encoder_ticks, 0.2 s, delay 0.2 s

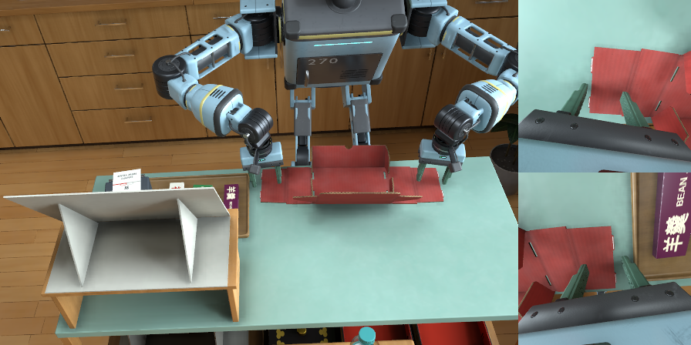R joints 121 52 -93 107 91 -83 51, 506 -245 24, 0 8 -100, 5 -100 -8, 60. L joints 112 45 -81 100 88 -90 45, 528 215 23, -3 -9 -100, -16 -98 9, 60. Torso joints 326. Base. Camera 1599 -212 1184, -70 -3 -72, 1 100 -6
3428,2639,988,3262,3084,1109,2633,60,3327,2559,1123,3186,3044,1029,2565,60,326,0,0,2048

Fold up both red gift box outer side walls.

3414,2631,984,3273,3069,1121,2653,60,3318,2555,1120,3181,3036,1037,2563,60,326,0,0,2048
